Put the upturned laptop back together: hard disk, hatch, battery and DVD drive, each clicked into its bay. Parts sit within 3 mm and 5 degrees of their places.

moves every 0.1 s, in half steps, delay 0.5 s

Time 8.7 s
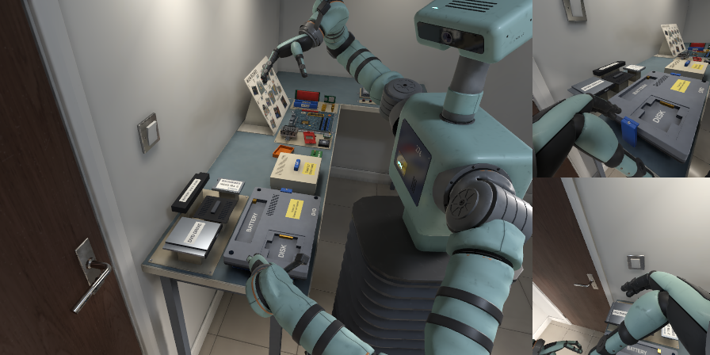C534 R514566453494560421406523525081t513490603i518589604m503590605e563569544 L509662389544576547574500432081t513510603i518411604m503411605e562631305

R532450466442488447500e493516501
R526438474437490441500e493518501
R513426484433492433500e489522499
R497416497430494426500e490524500
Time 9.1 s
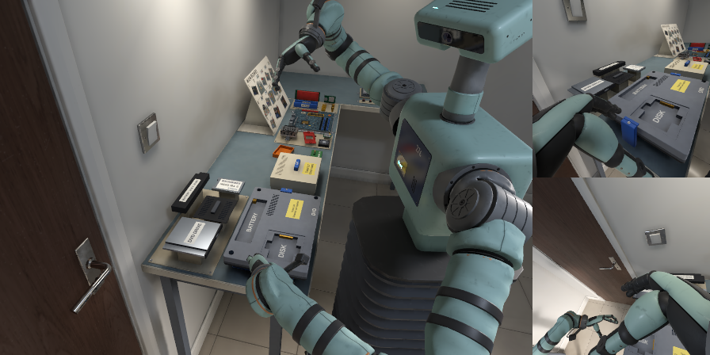C534 R521563444515534407414551504081t513490603i518589604m503590605e562571544 L509662389544576547574500432081t513510603i518411604m503411605e562631305

R479410512428498420500e490526500
R456412528427500412500e493522501
R433422544425502407500e492524499
R411442556427506400500e493528501
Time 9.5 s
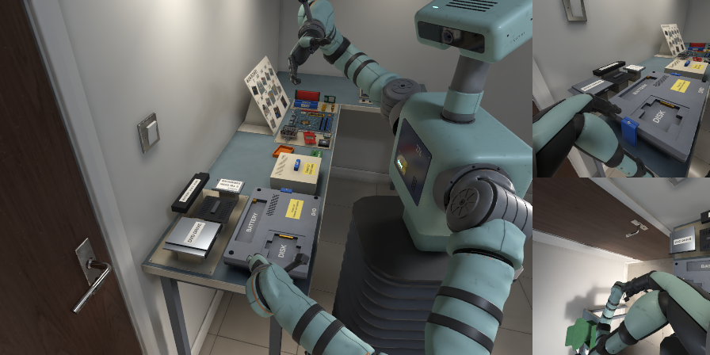C534 R526548438525479406445577468081t513490603i518589604m503590605e560574544 L509662389544576547574500432081t513510603i518411604m503411605e562630305

R393466565429508396500e492528499
R383496571431508392500e490530500
R380528574432508387500
R384560570437506387500
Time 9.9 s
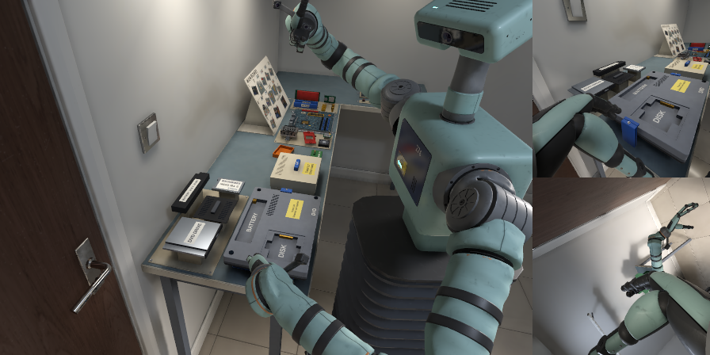C534 R515528445491425434495566425081t513490603i518589604m503590605e558579544 L509662389544576547574500432081t513510603i518411604m503411605e562631305

R399580563441506388500e493526498
R423582554443504392500e493524498
R444584542449504395500e491516495
R448614537465510400500e491514495
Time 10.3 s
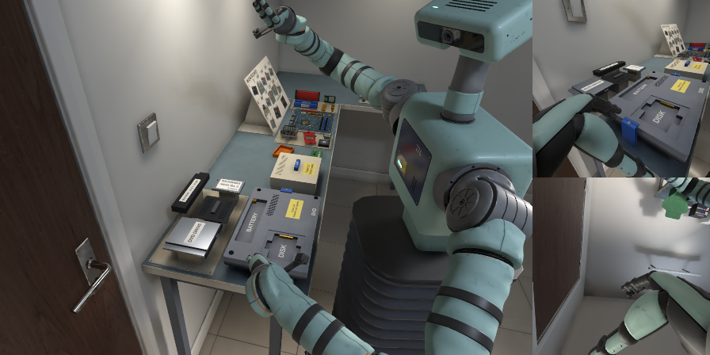C534 R488527461427436476523509403081t513490603i518589604m503590605e557584544 L509662389544576547573500432081t513510603i518411604m503411605e562630305

R446682538492512401500e491522495
R457732542515508403500e495524497
R487736541521500408500e495522497
R520716538521492414500e493520495
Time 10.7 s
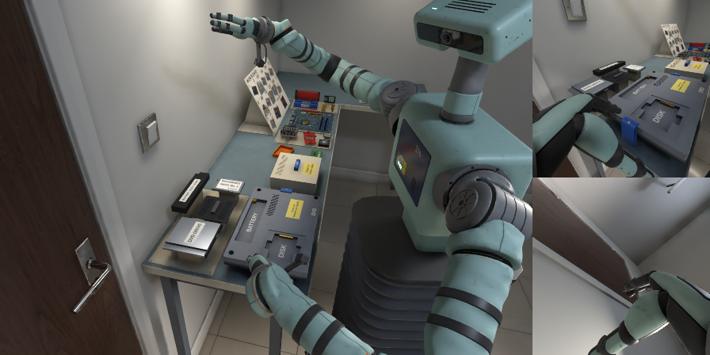C534 R468548474400506493503454411081t513490603i518589604m503590605e556589544 L509662389544576547574500432081t513510603i518411604m503411605e562630305

R546686532517488422500e493522495
R560650526511486434500e493516495
R563622521506484444500e493516495
R561594518502484452500e497514497
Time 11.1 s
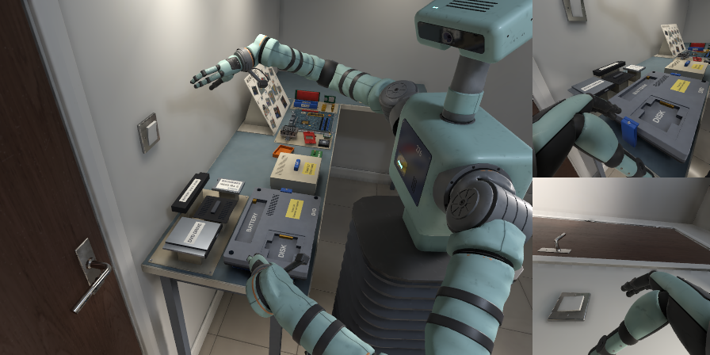C534 R460597483429571501468468411081t513490603i518589604m503590605e555594543 L509662389544576547574500432081t513510603i518411604m503411605e562630305

R554574513501486460500e493510495
R544554510499488467500
R535534508497490477500
R524520504499494486500
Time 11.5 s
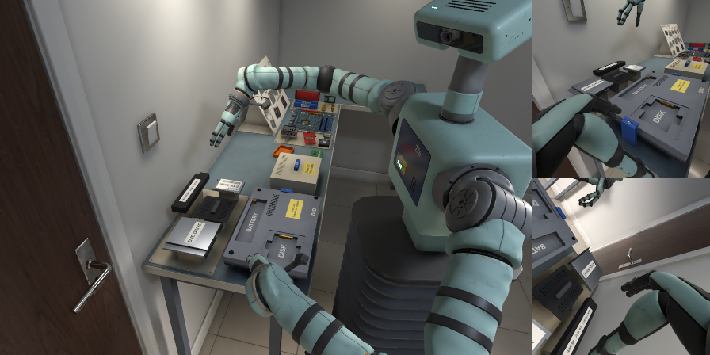C534 R473634490473596503468494405081t513490603i518589604m503590605e555598543 L509662389544576547574500432081t513510603i518411604m503411605e562630305

R511508501
R506500501
hold
R502496499
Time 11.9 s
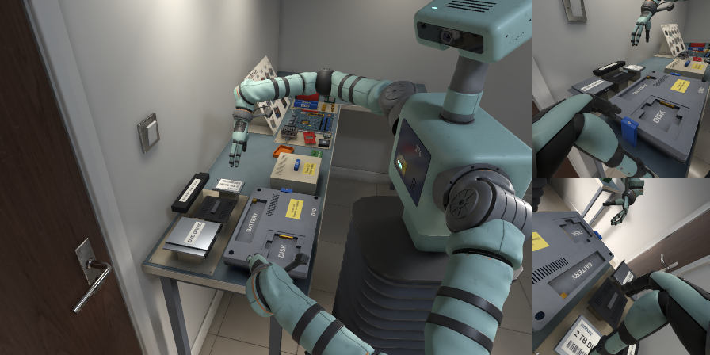C534 R484647492497600500477499403081t513490603i518589604m503590605e555600543 L509662389544576547574500432081t513510603i518411604m503411605e562631305

hold
hold
hold
R504494499
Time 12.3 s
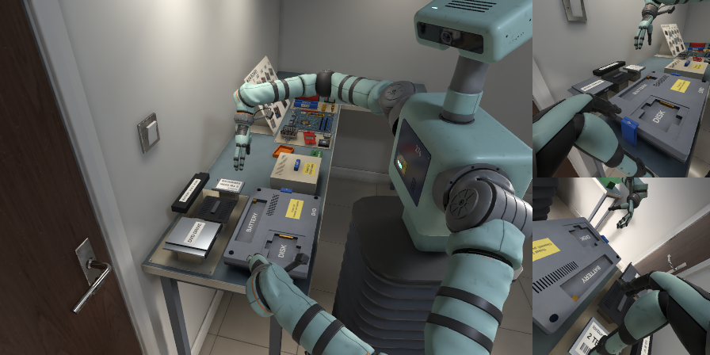C534 R485649492500600500478500403081t513490603i518589604m503590605e555601543 L509662389544576547574500432081t513510603i518411604m503411605e562631305

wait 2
R502496499
hold
R500500500
R488514504
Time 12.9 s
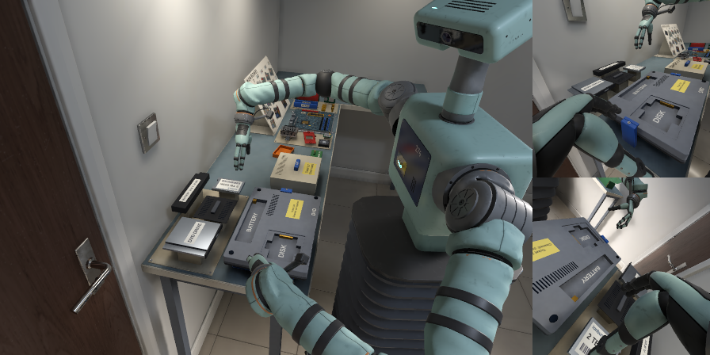C534 R485648492500600500478500403081t513490603i518589604m503590605e555601543 L509662389544576547574500432081t513510603i518411604m503411605e562631305

R472534507
R458550511
R449562513500500500500
R455562511
R468556508
R484546505
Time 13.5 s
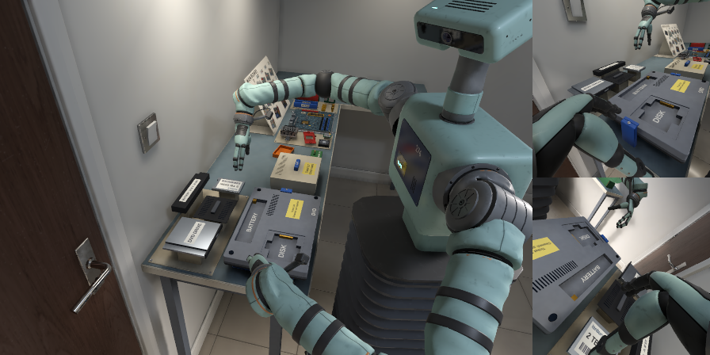C534 R483651493500600500478500403081t513490603i518589604m503590605e553604541 L509662389544576547574500432081t513510603i518411604m503411605e562631305

R497534503
R501516502
R503504500
hold
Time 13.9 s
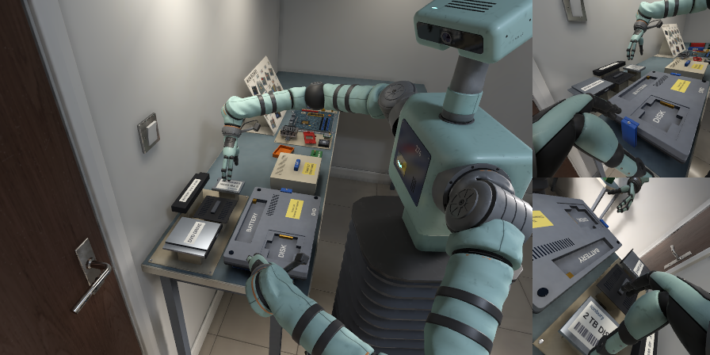C534 R473665495501600499478500402081t513490603i518589604m503590605e545612532 L509662389544576547574500432081t513510603i518411604m503411605e562631305

hold
R503504500500502500500
R504510502
R503516503
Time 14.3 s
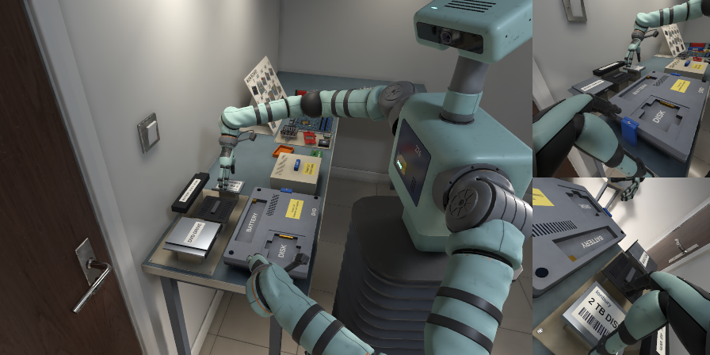C534 R471671496500600500478500403081t513490603i518589604m503590605e544615530 L509662389544576547574500432081t513510603i518411604m503411605e562631304

R501518502
R502514499
R502510499
hold
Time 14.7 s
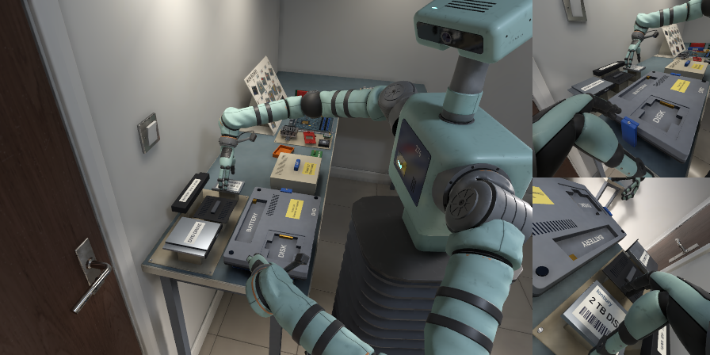C534 R472673496501600500477500403081t513490603i518589604m503590605e545616530 L509662389544576547574500432081t513510603i518411604m503411605e562631305

hold
hold
Rt500505501i500495501m500495500
hold
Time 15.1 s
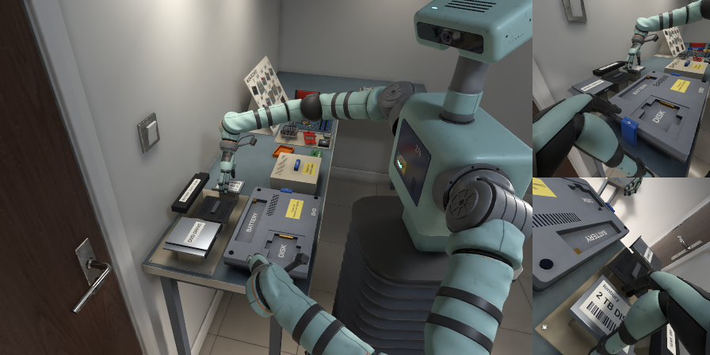C534 R471677496501600500477500403081t513490603i518589604m503590605e544618528 L509662389544576547574500432081t513510603i518411604m503411605e562631305

Rt500504501i500495501m500495500
Rt500506500i500495500m500495500
Rt500506500i500495500m500495500
Ri500496500m500495500
Rt500505500i500496500m500495500
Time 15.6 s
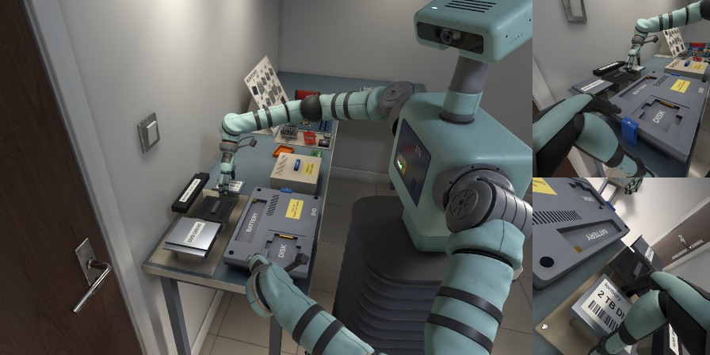C534 R471677496500600500477500403081t513492604i518586605m503587605e544618528 L509662389544576547574500432081t513510603i518411604m503411605e562631305

Rt499500500i500501500m500495500
Rt500502500i500499500m500499500
Rt500513501i500493501m500497500
Rt501525500i500485501m500494500
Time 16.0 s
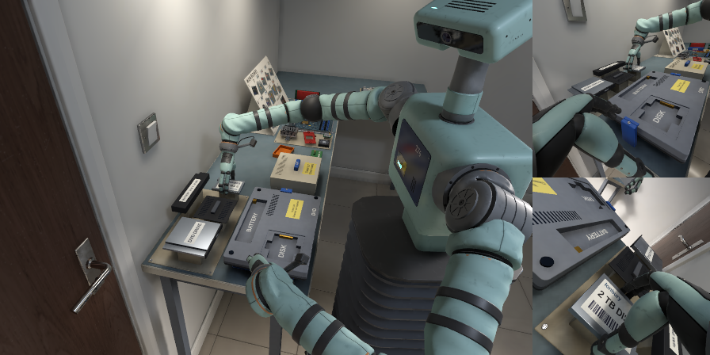C534 R471677496500600500477500403070t513499604i518580605m504581605e544618528 L509662389544576547574500432081t513510603i518411604m503411605e562631305

Rt501532497i499481500m500491499
R504488499t502530497m500490499e498488504
R504472499
R507456492501506502500i500481500
R513448482500512500500
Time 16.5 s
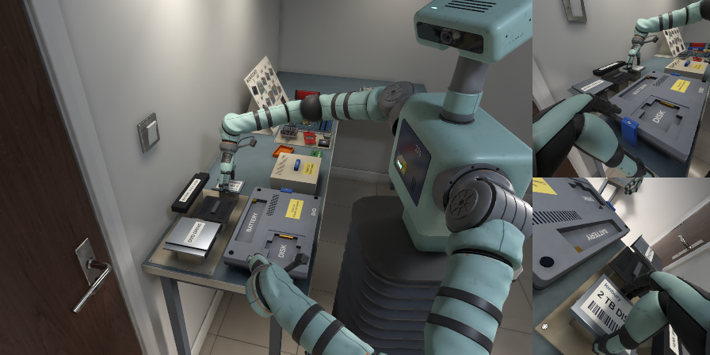C534 R471677496500600500477500403065t513501605i518579606m504579605e544618528 L509662389544576547574500432081t513510603i518411604m503411605e562631305

R523458468500520500500
R534480452500530500500
R539494443500536500500
R540498442498538501500
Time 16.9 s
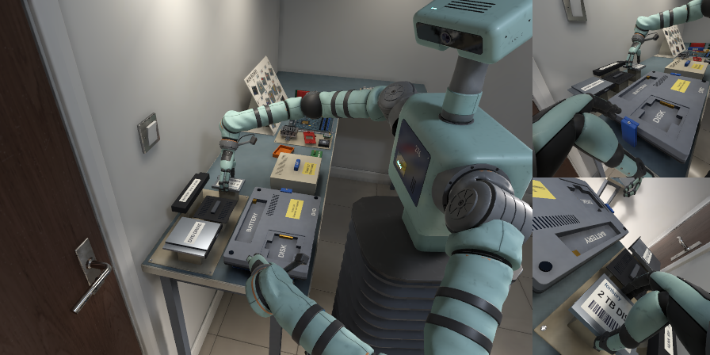C534 R472672496500600500475500403064t513502605i517579606m503579605e545614531 L509662389544576547574500432081t513510603i518411604m503411605e562631304

R539498440498538501500
R539498440499538498500
R541500439499538498500
R542500441499538498500
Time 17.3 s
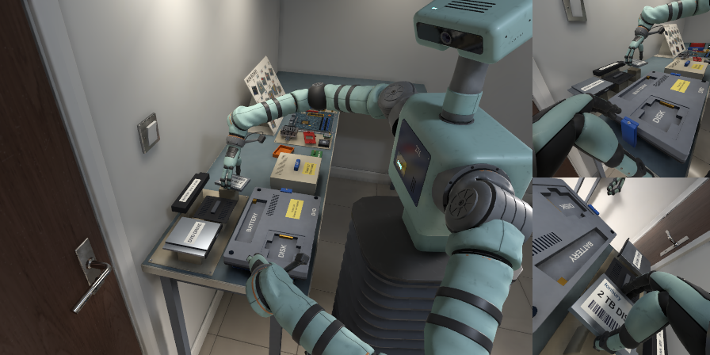C534 R478667486500600501455501411064t513502605i518579606m503579605e551609538 L509662389544576547574500432081t513510603i518411604m503411605e562631304

R540498442497536500500
R538498441498538501500
R538498441500538500500
R539498440500538500500
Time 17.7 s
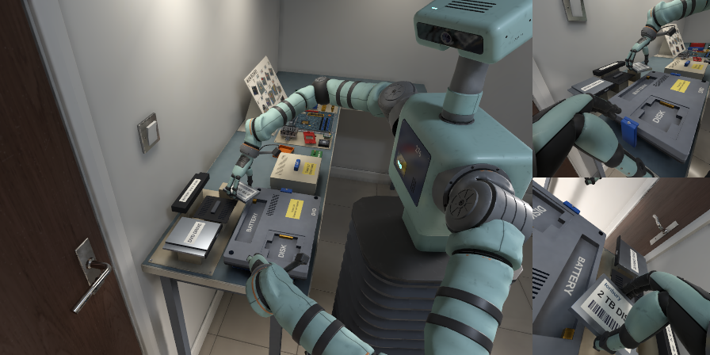C534 R486668473500600501431501427064t513502605i518579606m503579605e552606540 L509662389544576547573500432081t513510603i518411604m503411605e562631305

R539498440500538500500
R539498440499538498500
R540498442499538498500
R539500443500538500500
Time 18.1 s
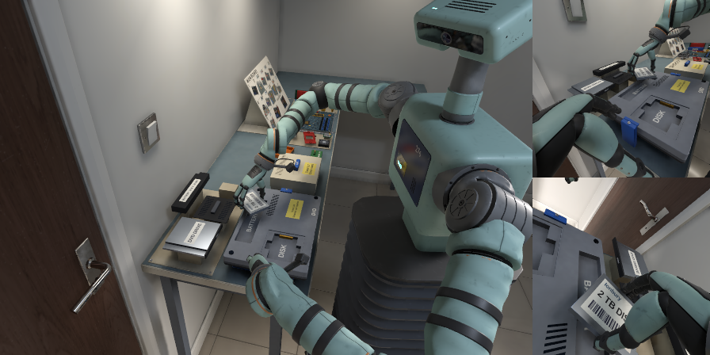C534 R495668460500600500414500450064t513502605i518579606m503579605e549611536 L509662389544576547573500432081t513510603i518411604m503411605e562631305

R539500443501538502500
R539498443500538500500
R537498444500536500500
R534498450501534502500
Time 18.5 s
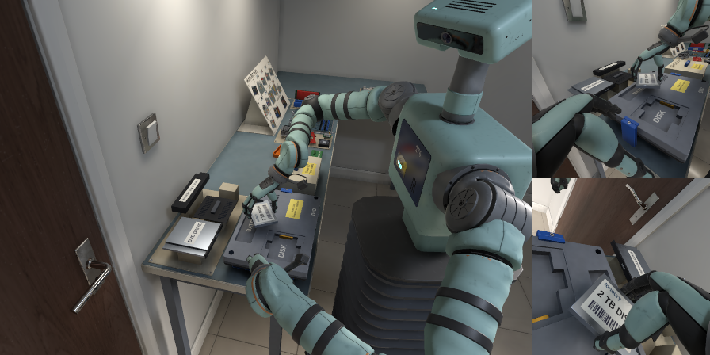C534 R503669446501600500403501476064t513502605i518579606m503579605e542620525 L509662389544576547573500432081t513510603i518411604m503411605e562631305

R530504458501528502500
R525516467500522500500
R518526481498516501500
R509528492498508501500
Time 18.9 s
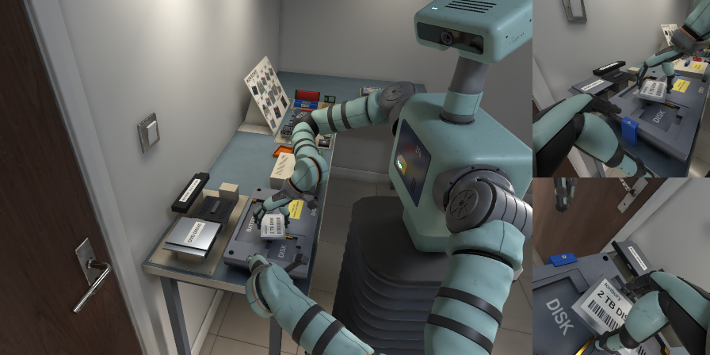C534 R511669433501600500400501505064t513502605i518579606m503579605e536629507 L509662389544576547573500432081t513510603i518411604m503411605e562631305

R504520499
hold
hold
hold
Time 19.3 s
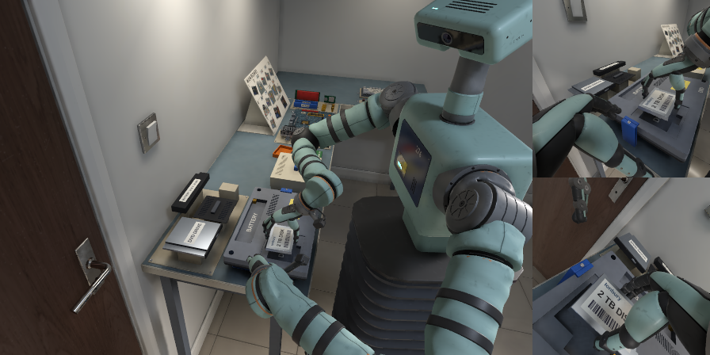C534 R516673425500600500403500522064t513502605i518579606m503579605e536634495 L509662388544576548574500432081t513510603i518411604m503411605e562631305

Rt500528497
hold
R502496506500502500500
hold
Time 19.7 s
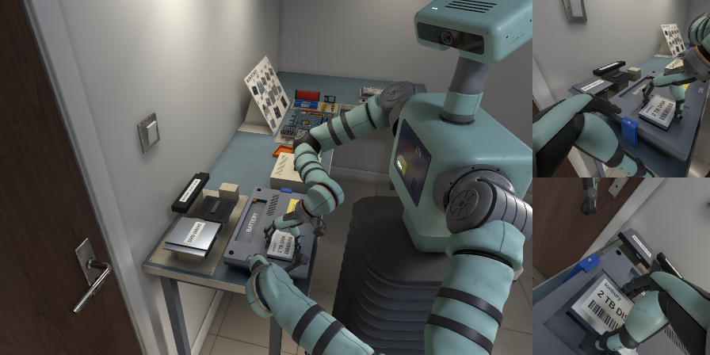C534 R516676425500600500403500523064t513502605i518579606m503579605e536636494 L509662389544576548574500432081t513510603i518411604m503411605e562631305

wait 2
R501500502498500501500
R503502500497500500500
R504506502497500500500
R503512503t502528497i499481500
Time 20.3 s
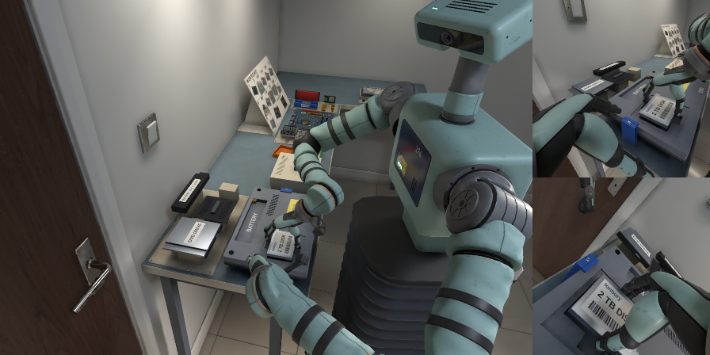C534 R516676426500600500403500524064t512502605i518579606m503579605e536636495 L509662389544576548574500432081t513510603i518411604m503411605e562631305

R503510503
R503506500
R501506502
R503504503
R503500503
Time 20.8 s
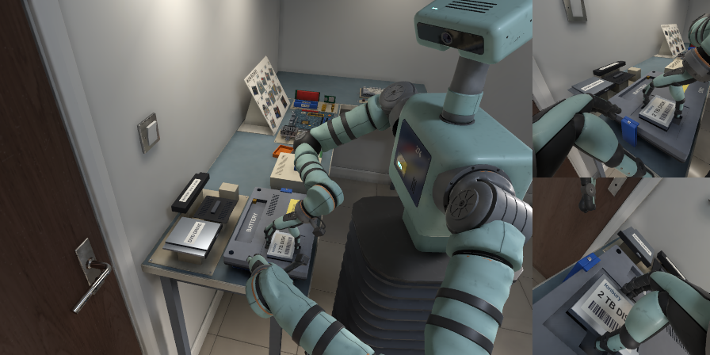C534 R516678425500600498403500524064t512502605i518579606m503579605e537637495 L509662389544576548574500432081t513510603i518411604m503411605e562631305

hold
hold
R501500502t501514500i500490500m500495500
Rt499500500i500500501m500500501
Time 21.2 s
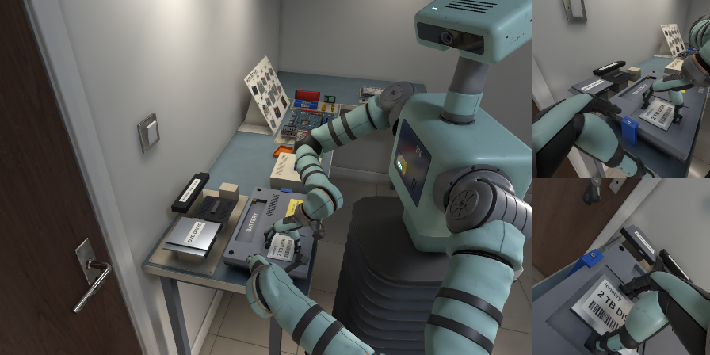C534 R516680425500600498403500524064t512502605i517578606m503579605e538637495 L509662389544576548574500432081t513510603i518411604m503411605e562631305

Rt500499500i500501500m500501500
Rt500499500i500502500m500502500
Rt500499500i500502500m500503500
Rt500499500i500503500m500504500
Rt500498500i500502500m500505500
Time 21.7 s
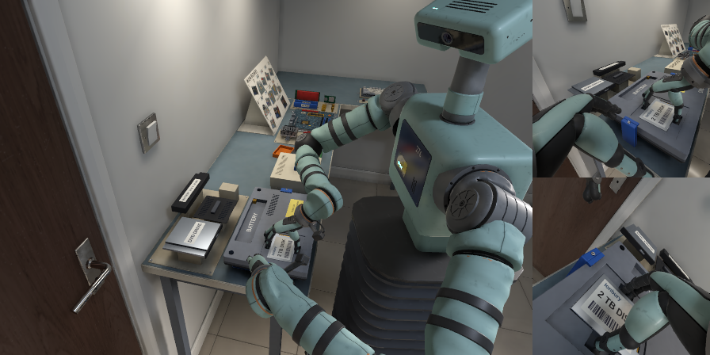C534 R516680425500600498403500524066t513501604i518579606m503579605e538637495 L509662389544576548574500432081t513510603i518411604m503411605e562631305

Ri500499500m500505500
Rt500499500m500506500
R501498502i500499500
R501492502m500507500
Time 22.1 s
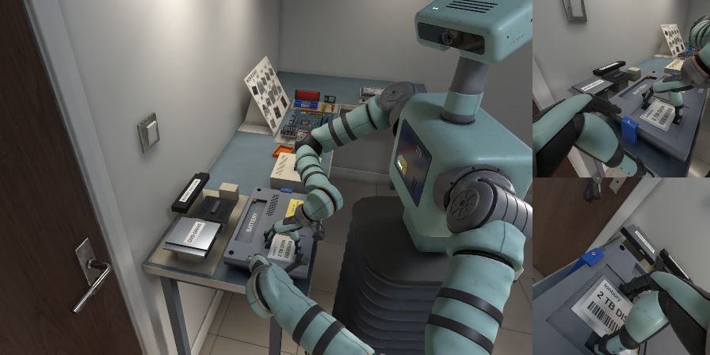C534 R516680425500600499403500524072t512497604i518583606m503581605e538637495 L509662389544576548574500432081t513510603i518411604m503411605e562631305

R501482502
R497474505494500505500
R489470509484498515500
R486474511476496522500t500499500i500501500m500498500
R484482513473494524500m500496500
R483490514472494525500
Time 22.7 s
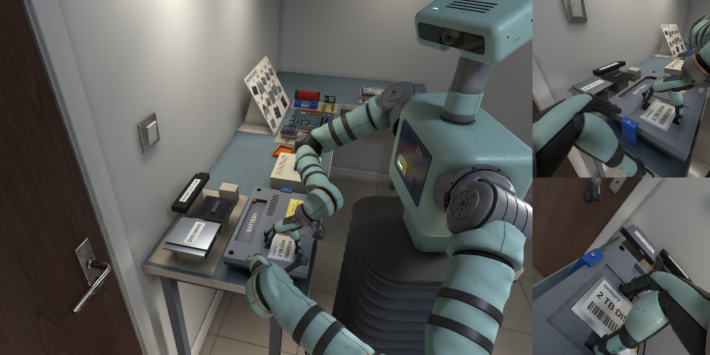C534 R516679425500600498403500524073t512497604i518581606m503585605e538637495 L509662389544576548574500432081t513510603i518411604m503411605e562631305

R482492512472494525500m500497500
R482498512473496524500
R483508511475496523500e526506538
R488512507481496515500e530516527
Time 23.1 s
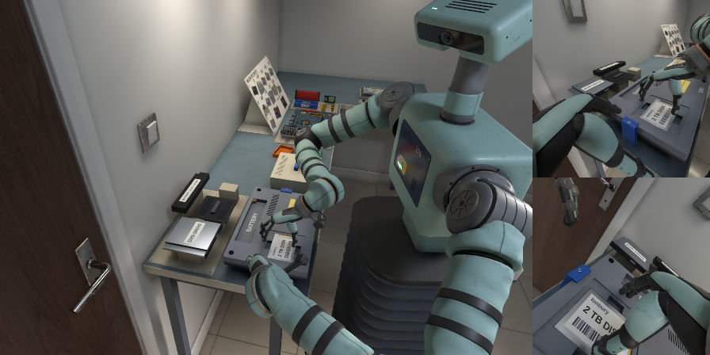C534 R512674427486597483403490522075t512496604i518582606m503586605e539635504 L509662389544576548574500432081t513510603i518411604m503411605e562631305

R495512504491498508500e523518512
R500510503e515518503
R501514502e514518499
R500518500
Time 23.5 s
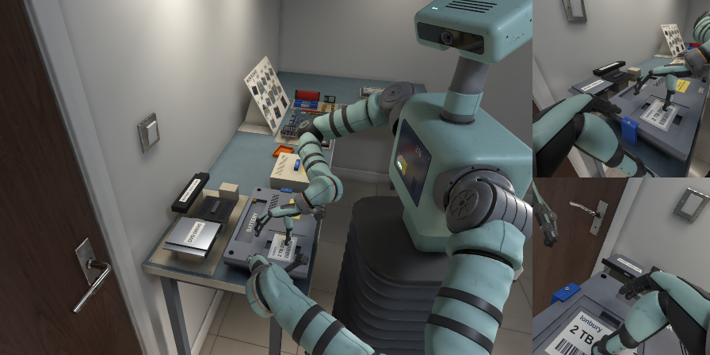C534 R507674428470588463405476522074t512496604i518582606m503583605e543634514 L509662389544576548574500432081t513510603i518411604m503411605e562631305

R499522498
R499522496t496499500
Rt494499500
Rt493498500
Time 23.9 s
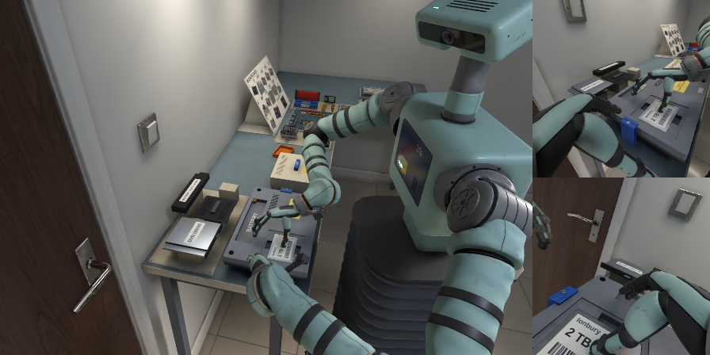C534 R507675429468585459406475522073t515497605i518582606m503583605e547637516 L509662389544576547574500432081t513510603i518411604m503411605e562631305

Rt492497499
Rt491497499
R498506494t495503499i500496499m500493500
R499484496t496510499i500490499m500488500
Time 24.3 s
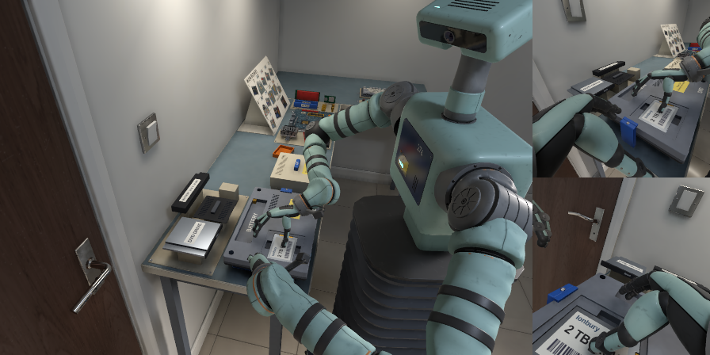C534 R507676430469585458405477522072t517498605i518582606m503583605e547637517 L509662389544576547573500432081t513510603i518411604m503411605e562631305

R486460508504504505500i500490500m500487501
R464446529505502503500t500511500i500488500m500488500e482460519
R448452550507502499500t500503500i500498500m500497500e478436533
R434466561509502495500t501508500i500494500m500498500e483430537
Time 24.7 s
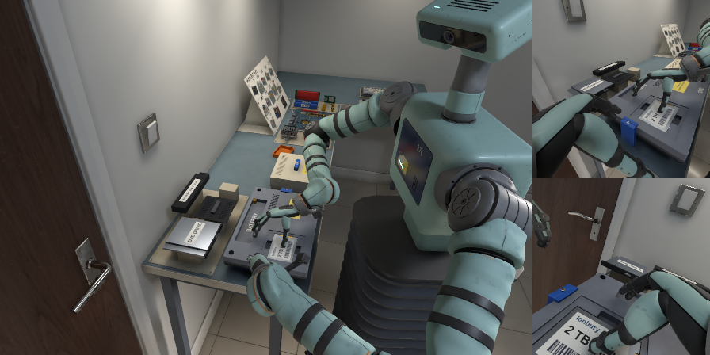C534 R507676429470586458405477522072t515497605i518581606m503582605e547637517 L509662389544576547574500432081t513510603i518411604m503411605e562631305

R425478566512502490500t500501500i500498500m500498500e485430533
R420488567516504485500t500504500i500495500m500495500e482434519
R422496563521504481500t500502500i500498500m500499500
R427500559526504479500t501513498i500492499m500496499
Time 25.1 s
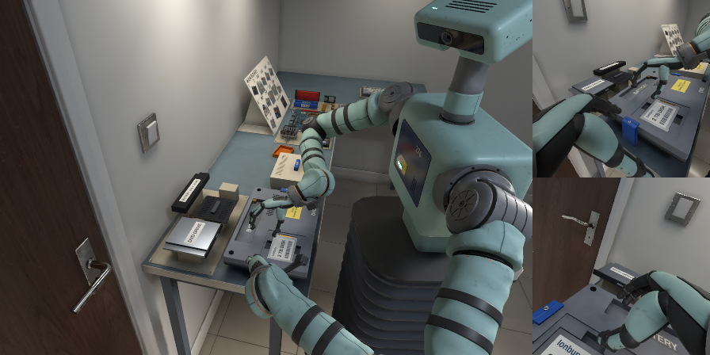C534 R499667435469587462406476522047t513509604i518569605m503568605e544629521 L509662388544576548574500432081t513510603i518411604m503411605e562631305

R435504553526504479500t500501500i500498500m500499500
R441506548525504480500t500505500i500496500m500497500
R449508541523504481500t499497501i500502501m500500501
R458508537520504484500
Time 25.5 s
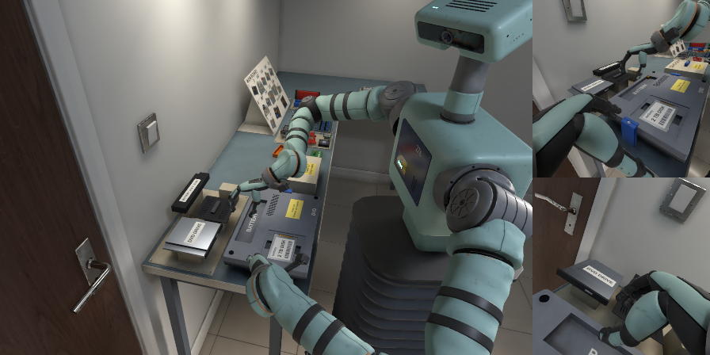C534 R482665450478594473404484522041t513512604i518565605m503565605e541615525 L509662389544576547574500432081t513510603i518411604m503411605e562630305

R470514527514502489500i500502500
R483520517509502495500
R491516508506500498500t500499500
R498506504
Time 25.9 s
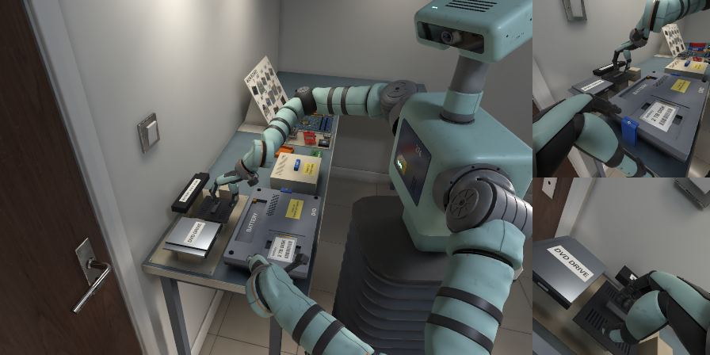C534 R469667461494599492403496522033t513517604i517562605m503563605e535608521 L509662389544576547574500432081t513510603i518411604m503411605e562630305

hold
hold
hold
hold
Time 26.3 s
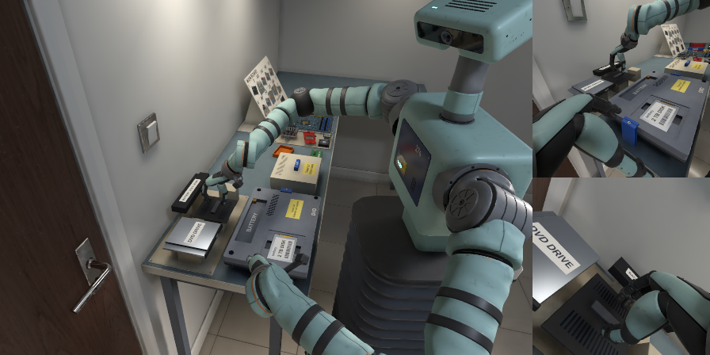C534 R464672466500600500403500523035t513516605i518564605m503564606e533609517 L509662389544576547574500432081t513510603i518411604m503411605e562630305

hold
R502498499
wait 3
R504502502t500506500i500495500m500494500
R505506503
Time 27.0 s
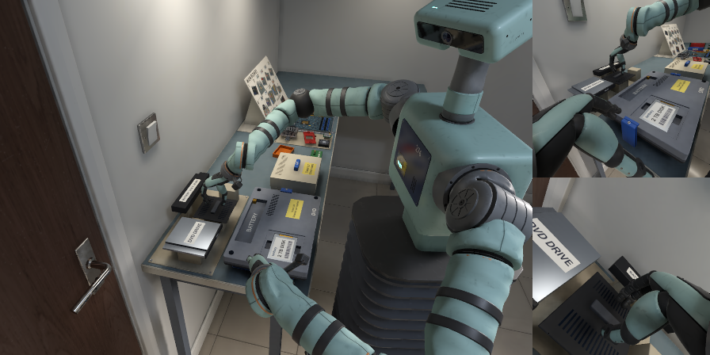C534 R464672465500600500403500523036t512515605i518564605m503564606e533609516 L509662389544576548574500432081t513510603i518411604m503411605e562630305

R504510502i500495500m500494500
R503512500t500505500i500495500m500494500e498502494
R503510500t500505500i500495500m500494500
R503504500t500505500i500495500m500494500
R501502502t500505500i500494500m500494500
